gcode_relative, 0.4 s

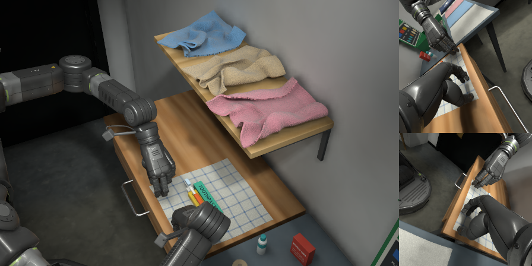R 455 -269 811, 0 0 -100, 3 100 0, 36, tips 15 21 124, 24 73 125, 6 73 125, -10 40 66, -21 39 59. L 455 -71 810, 0 0 -100, -3 100 0, 36, tips 15 -22 125, 23 -72 126, 6 -73 126, -10 -40 66, -21 -40 59. Base. Camera 207 -861 1771, 32 66 -68, 89 -45 -1

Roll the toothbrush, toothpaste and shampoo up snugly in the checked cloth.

T1 G91 G1 X0.3 Y-0.2 Z-6.3 A0.0 B0.0 C0.0 S36.6
T2 G91 G1 X0.4 Y0.4 Z-5.8 A0.0 B0.0 C0.0 S35.9
